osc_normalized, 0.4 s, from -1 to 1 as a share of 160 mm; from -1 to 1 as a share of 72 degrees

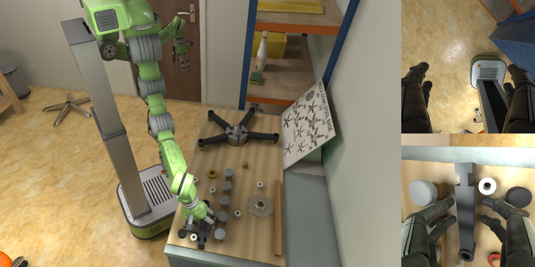R 45 -683 41, 17 -22 -96, -81 53 -26, 43, tips 18 -30 146, 18 30 147, -18 30 146, -18 -30 146. L 427 274 164, 0 0 -100, 0 -100 0, 126, tips 18 74 147, 18 -74 147, -18 -74 147, -18 74 147. Base. Camera -169 -1098 991, 33 64 -70, 88 -48 -2

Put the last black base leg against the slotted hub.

[0.004, -0.001, -0.011, 0.000, 0.000, 0.000, 0.32, 0.000, 0.000, 0.000, 0.000, 0.000, 0.000, 0.000, 0.000, 0.000, 0.000, 0.000, 0.000, 0.000, 0.002, 0.000, 0.000, 0.000, 0.000, -1.00, 0.000, 0.000, 0.000, 0.000, 0.000, 0.000, 0.000, 0.000, 0.000, 0.000, 0.000, 0.000, 0.000, 0.000, 0.000]
